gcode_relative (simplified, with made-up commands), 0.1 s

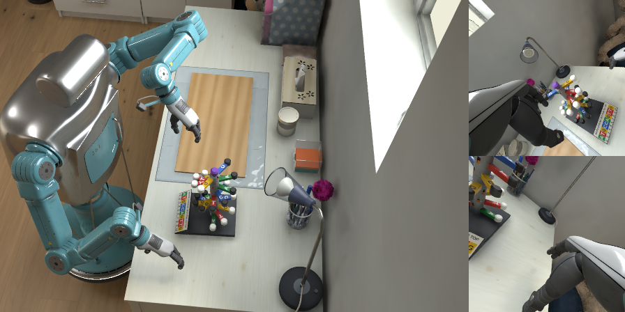R 492 -263 118, 0 0 -100, 100 0 0, 96, tips 15 -12 123, 21 106 124, 4 106 125. L 448 49 356, 0 0 -100, -99 13 0, 38, tips 15 -10 124, 15 -83 125, 6 -43 74. Base. Camera 877 -816 1630, -17 54 -82, 94 34 3

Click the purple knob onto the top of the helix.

M2
